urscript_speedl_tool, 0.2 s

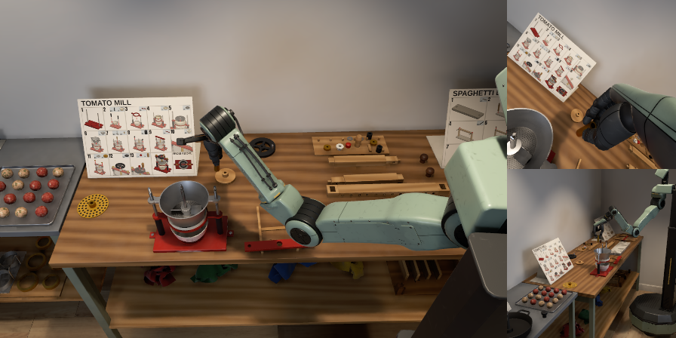R -128 860 892, 0 100 0, -10 0 99, 7, tips 20 42 149, 31 67 150, 8 68 149, -14 51 68. Base. Camera 1948, -1 72 70, 100 2 0

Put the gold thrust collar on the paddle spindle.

speedl(in_tool([0.189, -0.121, -0.078, 0.01, -0.01, -0.15]), a=5)
rq_move(255)
set_thumb([0.000, 0.000, 0.000])
set_index([0.000, 0.000, 0.000])
set_middle([0.000, 0.000, 0.000])
set_ring([0.000, 0.000, 0.000])
set_base([0.000, 0.000, 0.00])
